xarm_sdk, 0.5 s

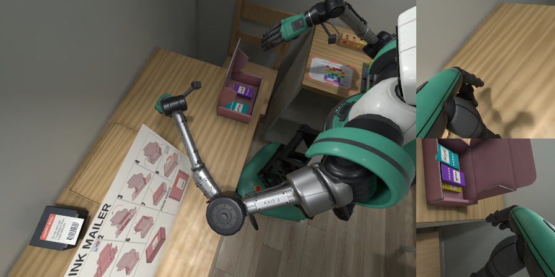R 460 -207 969, 42 -15 -89, 39 92 3, 96, tips 15 -13 123, 21 105 124, 4 107 125, -13 107 121, -28 104 103. L 588 284 880, -10 -15 -98, -99 10 8, 70, tips 15 13 123, 15 -102 125, 6 -43 74, -10 -40 67, -22 -39 60. Base. Camera 238 504 1570, 23 -29 -93, -75 -66 2
right.set_servo_cartesian([459.9, -206.7, 969.1, 178.2, 26.4, 156.5])
right.set_gripper_position(850)
right.move_thumb(15.2, -12.6, 122.9)
right.move_index(21.2, 105.3, 124.4)
right.move_middle(4.1, 106.6, 125.4)
right.move_ring(-12.6, 106.7, 121.1)
right.move_little(-27.9, 103.6, 102.6)
left.set_servo_cartesian([588.4, 283.9, 879.8, 175.3, -8.9, -95.0])
left.set_gripper_position(622)
left.move_thumb(15.4, 12.6, 122.9)
left.move_index(15.4, -101.9, 125.0)
left.move_middle(6.1, -43.5, 74.2)
left.move_ring(-10.2, -40.1, 66.6)
left.move_little(-21.6, -39.2, 59.8)
base.move(0.0, 0.0, 0.0)

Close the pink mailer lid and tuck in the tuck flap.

right.set_servo_cartesian([460.2, -206.7, 969.1, 178.3, 26.5, 156.5])
right.move_thumb(15.7, -12.3, 122.7)
right.move_index(21.5, 104.7, 124.6)
right.move_middle(4.1, 106.8, 125.4)
right.move_ring(-12.6, 106.8, 121.1)
right.move_little(-28.1, 104.9, 102.3)
left.set_servo_cartesian([568.9, 262.0, 888.5, 175.9, -16.3, -99.3])
left.set_gripper_position(627)
left.move_thumb(15.4, 12.2, 123.0)
left.move_index(15.4, -105.8, 123.4)
left.move_middle(6.0, -43.5, 74.1)
left.move_ring(-10.2, -40.3, 66.5)
left.move_little(-21.1, -38.5, 60.6)
base.move(0.1, 0.0, 0.0)
